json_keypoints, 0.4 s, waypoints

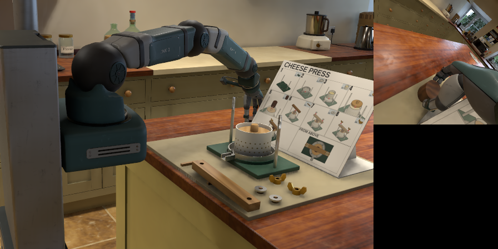R 744 392 58, 0 0 -100, 88 48 0, 55, tips 16 11 124, 21 81 125, 4 82 125. Base. Camera -203 -934 530, 43 85 -30, 90 -44 4
{"arm": {"points": [744.3, 392.2, 178.1, 710.9, 373.5, 58.3, 777.0, 409.9, 57.9], "thumb": [15.5, 11.4, 124.2], "index": [20.7, 81.2, 125.0], "middle": [4.5, 82.5, 125.0]}, "base": [0.0, 0.0, 0.000]}

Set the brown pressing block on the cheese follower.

{"arm": {"points": [744.4, 391.8, 168.6, 717.0, 376.6, 48.7, 771.2, 406.5, 48.5], "thumb": [15.6, 17.8, 124.2], "index": [20.7, 73.2, 125.0], "middle": [4.5, 74.2, 125.0]}}
